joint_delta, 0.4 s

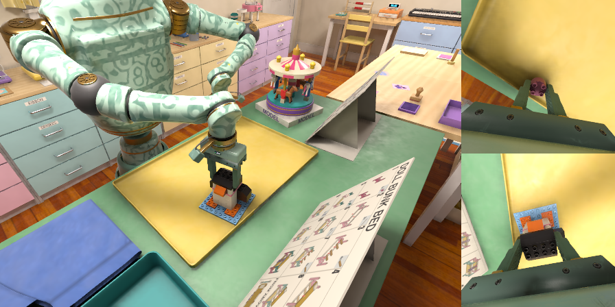R joints 86 1 -84 45 109 -103 -28, 603 -42 118, 0 1 -100, -97 -23 0, 63. L joints 70 61 -103 132 79 -87 130, 298 241 26, -1 -1 -100, 45 -89 0, 30. Torso joints 304. Base. Camera 963 -385 598, -55 56 -62, 72 69 -1

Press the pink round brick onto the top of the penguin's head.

R500509503516503497507511 L519510506523527479511470 B500500500
